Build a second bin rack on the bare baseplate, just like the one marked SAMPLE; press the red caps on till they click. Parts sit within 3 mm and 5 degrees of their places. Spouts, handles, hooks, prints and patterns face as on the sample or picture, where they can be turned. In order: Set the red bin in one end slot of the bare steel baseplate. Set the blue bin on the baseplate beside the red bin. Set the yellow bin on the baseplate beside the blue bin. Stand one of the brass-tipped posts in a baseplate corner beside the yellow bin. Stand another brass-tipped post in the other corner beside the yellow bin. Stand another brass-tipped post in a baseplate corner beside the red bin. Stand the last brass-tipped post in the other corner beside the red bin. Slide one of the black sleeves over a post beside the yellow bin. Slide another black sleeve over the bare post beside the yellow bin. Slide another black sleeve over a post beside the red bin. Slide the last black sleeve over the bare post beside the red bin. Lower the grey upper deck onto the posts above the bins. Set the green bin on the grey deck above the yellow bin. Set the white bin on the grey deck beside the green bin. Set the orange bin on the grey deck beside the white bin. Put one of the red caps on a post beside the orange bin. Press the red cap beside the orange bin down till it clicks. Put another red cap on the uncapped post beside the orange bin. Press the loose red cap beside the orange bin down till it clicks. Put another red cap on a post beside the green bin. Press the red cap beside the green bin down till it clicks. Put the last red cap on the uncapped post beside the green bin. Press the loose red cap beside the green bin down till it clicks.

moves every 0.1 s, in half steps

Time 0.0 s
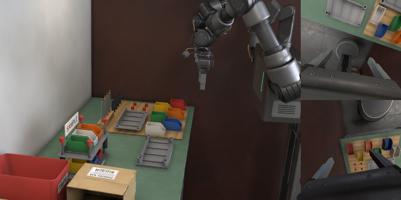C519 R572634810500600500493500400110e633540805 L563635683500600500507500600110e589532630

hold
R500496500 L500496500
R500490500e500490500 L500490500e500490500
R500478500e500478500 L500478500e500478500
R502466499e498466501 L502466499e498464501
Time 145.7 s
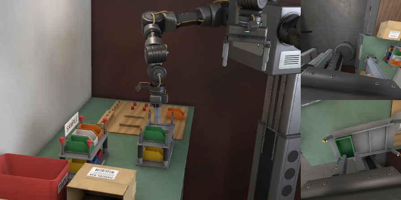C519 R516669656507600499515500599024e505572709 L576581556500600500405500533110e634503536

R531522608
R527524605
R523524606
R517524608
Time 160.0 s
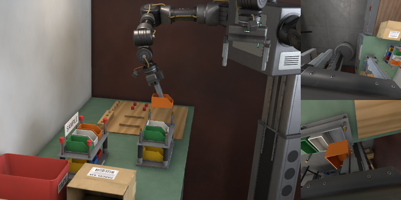C519 R520656693541591494515499599002e504568755 L576581556500600500405500533110e635503537

R487584453
R495586482e503546466
R498564497
R499534503
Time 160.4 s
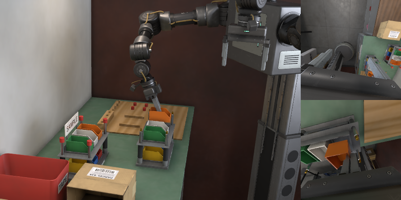C519 R518671689541591494515500599002e503576745 L576581557500600500405500533110e635503536

hold
hold
hold
hold
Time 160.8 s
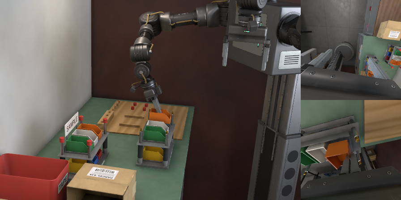C519 R519672689540591494515500599002e504577745 L576581556500600500405500533110e635503536

R499510498
R497522499
R497534499500502500500
R496536501
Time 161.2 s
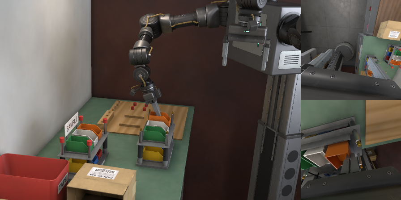C519 R518677689540591494516500599002e504580744 L576581557500600500405500533110e635503536

R498532501
R501524502
R500514500
hold
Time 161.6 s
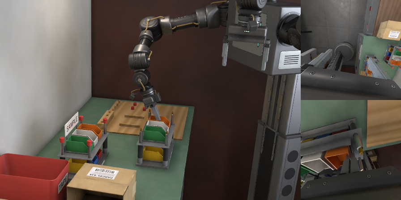C519 R518681689540591493516500599002e505583743 L576581557500600500405500533110e635503536

R500500500
hold
hold
R500500500500500500515
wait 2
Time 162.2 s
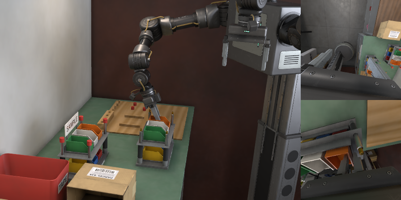C519 R518681689540591494516500599017e505583743 L576581557500600500405500533110e635503536

hold
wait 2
R500482500
R501460502
R498428508501500502500
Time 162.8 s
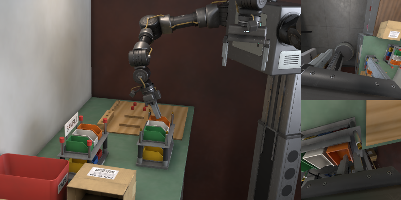C519 R518676689540591494516500599017e504581744 L576581557500600500405500533110e635503536

R498416521501502502519
R490438553501506504500
R484476586501510509500
R482510607502512510500e521488597
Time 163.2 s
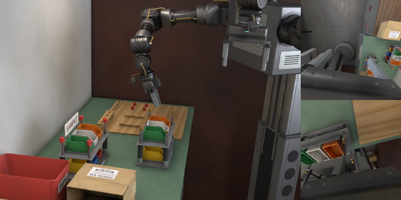C519 R516666701535593493521500598036e505573756 L576581556500600500405500533110e635503536

R482528610502512510500e527498591
R480538609502512510500e532504588
R482540607502514510500e535504585
R484540606504514512500e539508580
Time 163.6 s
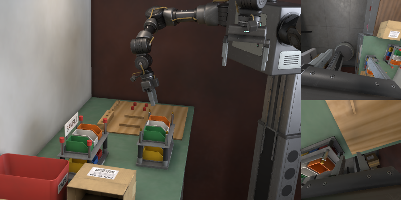C519 R513673723528596491530500596036e512573774 L576581557500600500405500533110e635503536

R483538605504512512500e540504575
R481540606504512512500
R480542609504512509500
R482538607505512511500
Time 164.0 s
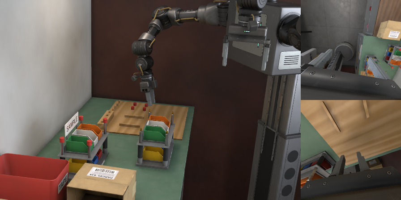C519 R509681744520598492538500593036e520574788 L576581557500600500405500533110e635503536

R482538607505512511500
R483538605504514512500
R481540606505514511500
R481538606505512511500
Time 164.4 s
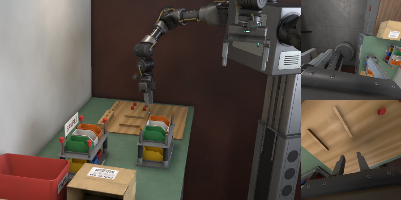C519 R506689765512599494546500589036e529576798 L576581557500600500405500533110e635503536

R481538606505512511500
R482538607505512511500e526504523
R484538606505512511500e519506516
R483538605505512511500
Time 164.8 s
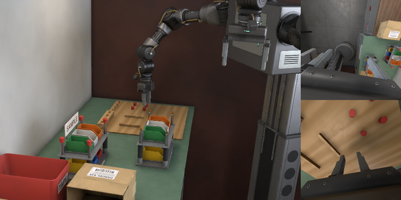C519 R503697787505600497553500585036e534577803 L576581557500600500405500533110e634503536

R485536601507512510500
R487528580506510508500
R491520557505508507500
R495510528
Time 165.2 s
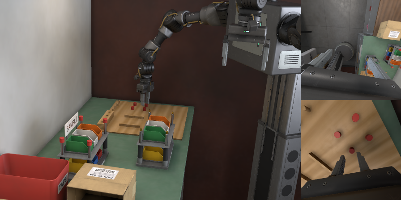C519 R501702802500600500558500581036e536580804 L576581557500600500405500533110e635503536

hold
hold
hold
R500500500
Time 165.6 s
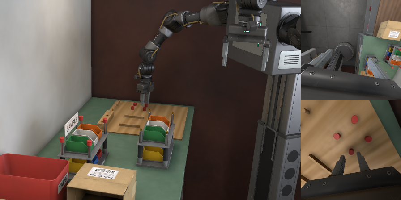C519 R501702802500600500559500581036e536581804 L576581557500600500405500533110e634503536

R499510503
R499528503
R501540502
R502542499
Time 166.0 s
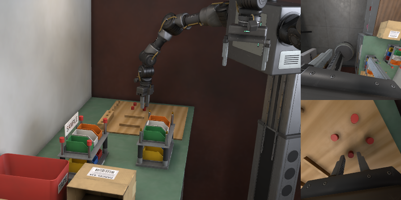C519 R501708803500600500558500581036e535584801 L576581557500600500405500533110e634503536

R500530500
hold
hold
hold
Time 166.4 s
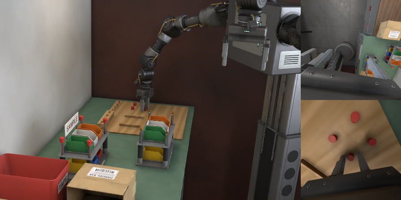C519 R501711803500600500559500581036e534587800 L576581557500600500405500533110e634503536

R500500500500500500464
hold
hold
hold
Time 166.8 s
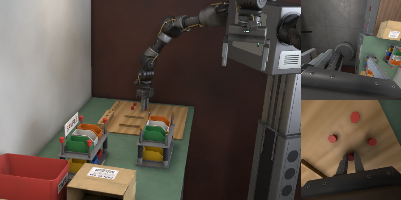C519 R501711803500600500559500581018e534588799 L576581557500600500405500533110e634503536

hold
hold
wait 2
R502482496
R504464488500498500500
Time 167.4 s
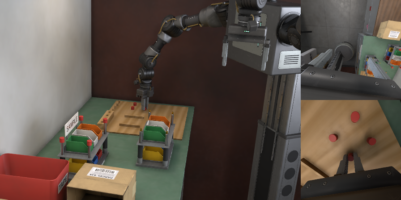C519 R501709802500600500558500581018e534587800 L576581557500600500405500533110e634503536

R512452458500490500500
R525454424499482498500
R532456402499478498500
R535458396500478500500
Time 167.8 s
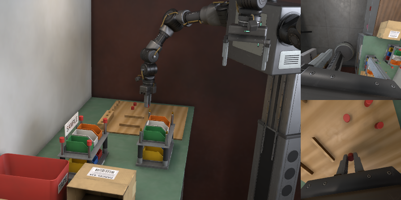C519 R506700787500600500548500588018e536579804 L576581557500600500405500533110e634503536

R535460396500478500500e491480497
R535460396500476500500e482484488
R533462397499476498500
R535462396499476498500
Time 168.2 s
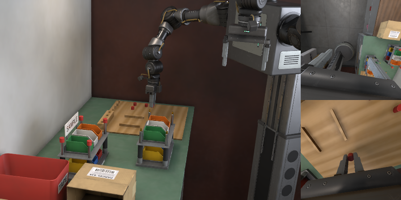C519 R512692766500600500533500594018e533576803 L576581557500600500405500533110e635503536

R535460396499478498500
R533460394500478500500
R533460397500476500500
R532460395500476500500e447500434
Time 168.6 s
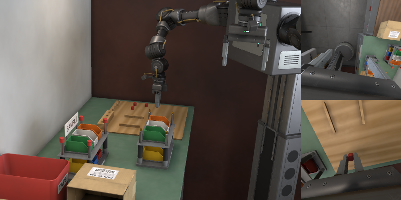C519 R518684745499600500518500598018e526576795 L576581557500600500405500533110e635503536

R535460396502476499500e440498420
R535460396502478499500e440500410
R535460396499476498500e444496405
R535460396499476498500
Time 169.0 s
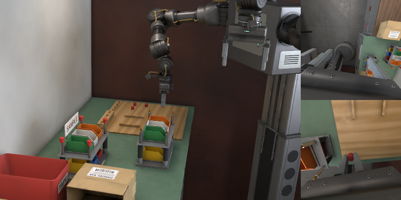C519 R525675724500600500501500600018e515576779 L576581557500600500405500533110e634503536

R535460396500476500500
R533460394500478500500
R533460397500478500500
R532462402500478500500
